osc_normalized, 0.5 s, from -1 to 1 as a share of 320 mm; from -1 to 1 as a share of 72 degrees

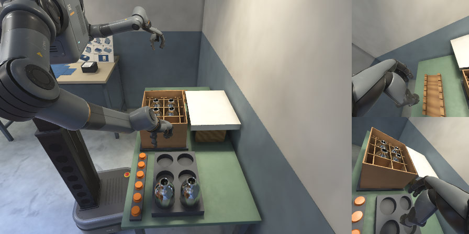R 399 -251 244, 0 1 -100, 75 66 0, 62, tips 17 7 123, 27 86 125, 6 86 125, -13 40 67. L 478 400 453, 1 0 -100, -90 -43 -1, 44, tips 17 -16 124, 26 -77 124, 6 -77 125, -13 -40 66. Base. Camera 332 -850 832, 17 77 -61, 98 -21 1

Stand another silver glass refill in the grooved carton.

[-0.013, -0.430, -0.004, -0.006, -0.003, 0.113, -0.30, 0.000, 0.000, 0.000, 0.000, 0.000, 0.000, 0.000, 0.000, 0.000, 0.000, 0.000, 0.000, 0.000, 0.000, 0.000, 0.000, 0.000, 0.000, 0.07, 0.000, 0.000, 0.000, 0.000, 0.000, 0.000, 0.000, 0.000, 0.000, 0.000, 0.000, 0.000, 0.000, 0.000, 0.000]
